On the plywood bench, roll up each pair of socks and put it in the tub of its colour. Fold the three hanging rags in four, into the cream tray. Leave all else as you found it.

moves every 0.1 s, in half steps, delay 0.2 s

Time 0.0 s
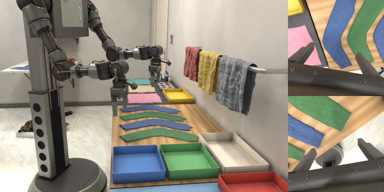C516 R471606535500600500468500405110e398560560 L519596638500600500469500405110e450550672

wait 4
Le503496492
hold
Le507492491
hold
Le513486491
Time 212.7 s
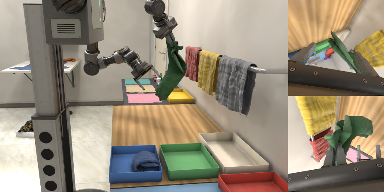C516 R537526559546579541431561462006e513431483 L513581585558557442576437515104e417566636

L525518474e517512466
L525524474e516512461
L527524474e517512449
R500500500500498500500 L527526472e515512447
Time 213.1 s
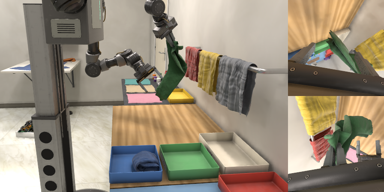C516 R537526559546579541431561462006e513431483 L517584580558557442576437514104e421568630

L527526472e515510451
L525526474e514508461
L522524476500500500495e511506465
L516520479
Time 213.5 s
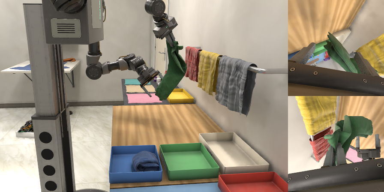C516 R537526559546579541431561461006e513431482 L522589574558557442576437514104e424570621

L514514481
L507508489
hold
hold
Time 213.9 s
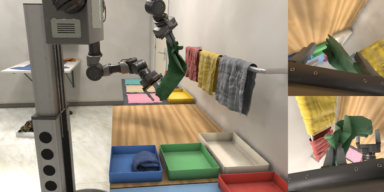C516 R537526559546579541431561461006e513431482 L525592571558557442576437514104e425571616

hold
hold
hold
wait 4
L500500500496496504492
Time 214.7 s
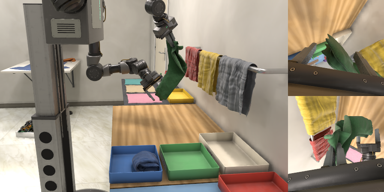C516 R537526559546579541431561461006e513431482 L525592571558557442576437514099e425571616

L498500498491492509500
L498502496489488513500
L498502496489488513492
L498500496487488513500
L498500496487488513492
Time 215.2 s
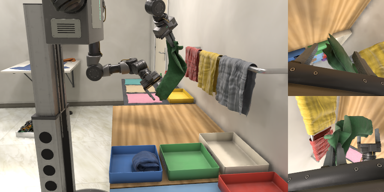C516 R537526559546579541431561461006e513431482 L525593571558557442579443522085e425571615

L498500496487488511500
L498502496489488511492
hold
L500500500498496504492
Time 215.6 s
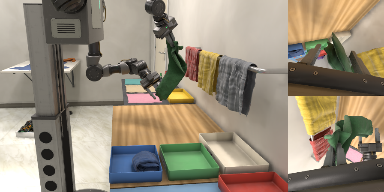C516 R537526559546579541431561461006e513431482 L525593570558557442581450531076e425571614

hold
L500500500500500500492
L500500500
L500500500500500500492
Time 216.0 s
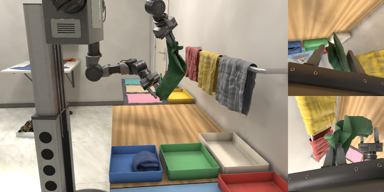C516 R537526559546579541431561461006e513431482 L525593570558557442581454536054e425571613

hold
L500500500500500500492
hold
L500500500500500500493
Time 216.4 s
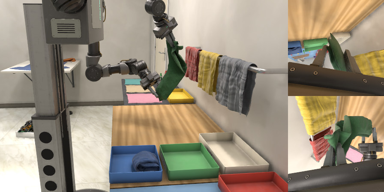C516 R537526559546579541431561461006e513431482 L525593570558557442581454536038e425571613

hold
L500500500500500500492
hold
L500498500500500500493
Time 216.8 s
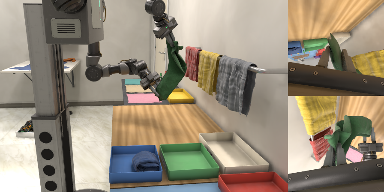C516 R537526559546579541431561461006e513431482 L525593570558557442581454536023e425571613

hold
hold
hold
L498500500500500500494
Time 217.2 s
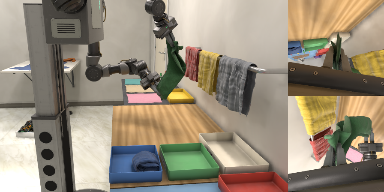C516 R537526559546579541431561461006e513431482 L525593570558557442581454536014e425571613

hold
L500500500500500500497
L500500500
hold
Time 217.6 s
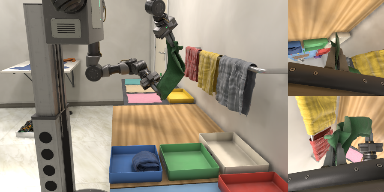C516 R537526559546579541431561461006e513431482 L525593570558557442581454536004e425571613

hold
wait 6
R500500498500502500500 L497492490496504498500
R504502498500506500500 L492484477492508495500
R506506497500510500500 L486472460485512490500
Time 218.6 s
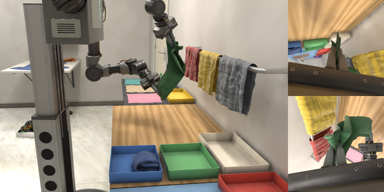C516 R537526559546579541431561461006e513431482 L525592569558557441581454536004e425571613

R509508495500512500500 L483466450481514488500
R509510495500512500500 L481462444479516486500
R511510495500512498500 L480460442477518486500
R511510495500514498500 L480460440477518486500
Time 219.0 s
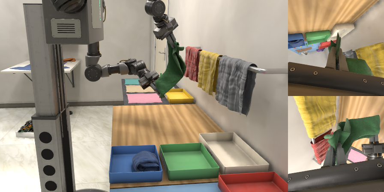C516 R538527558548579538428560466006e513432484 L522588562556548433581453534004e424571612

R511510495500514500500 L480460442477518488500
R509510495500514500500 L479460446479516488500
R509510495500512500500 L479460446479516488500
R509508495500512500500 L477460444479518486500
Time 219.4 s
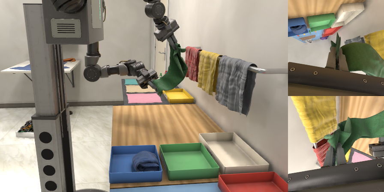C516 R540530557552579533425561473006e513433488 L518579550550531419581450532004e423571609

R511508495500512500500 L479460444477518486500
R511510495500514500500 L479460446477518486500
R511512495500514500500 L479460448479516488500e509500473
R511510495500514500500 L477460448479516488500
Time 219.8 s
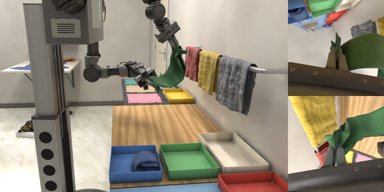C516 R542531556554579530423561478006e513433491 L514572540544516412580447530004e424571606

R509510495500512498500 L479460448479516488500
R507508495500510498500 L482466456483514488500
R504506496500508500500 L487474467487512491500
L492486483
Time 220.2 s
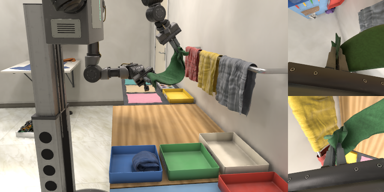C516 R544534555557578524422561485006e513435495 L510564530534499406578445529004e427571601

hold
R500500500 L498498500498500500500
hold
hold
